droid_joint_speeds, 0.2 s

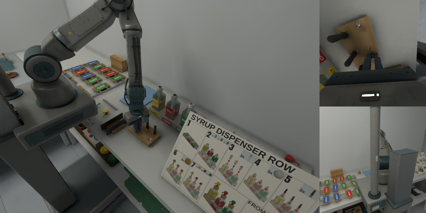R joints 16 54 -41 131 85 32 -26, 275 -286 37, 0 0 -100, -98 20 0, 10. Torso joints 602. Base. Camera -74 -706 648, 59 49 -64, 67 -74 6

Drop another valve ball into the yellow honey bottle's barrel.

[-0.28, -0.34, -0.33, 0.06, -0.66, 0.12, 0.59, 1.00, 0.000, 0.000, 0.000, 0.00]
